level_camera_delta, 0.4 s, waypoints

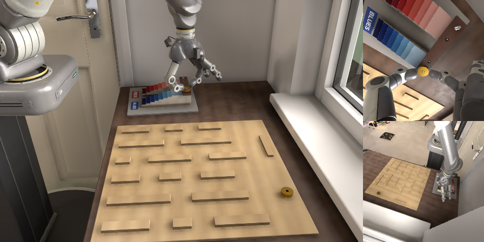R 7 476 1049, 1 100 0, 80 -1 61, 25, tips 0 -26 158, 30 120 161, 0 23 160, -30 124 157. Camera 548, -1 50 87, 100 2 0

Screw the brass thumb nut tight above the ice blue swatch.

R500500500500459500501t500500500i500504496m500499501r500500500
